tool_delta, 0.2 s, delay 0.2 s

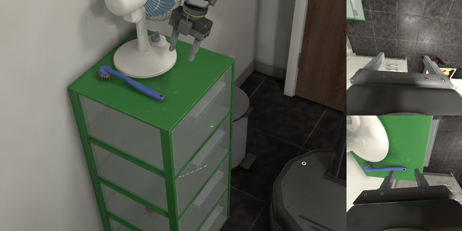R -21 867 1193, -29 95 -8, 83 21 -52, 56. L 416 897 570, 0 100 0, 83 0 -55, 110. Camera 1884, -4 68 73, 100 5 0

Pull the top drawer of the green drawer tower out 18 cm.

R491556536519491496489 L500500500500500500500
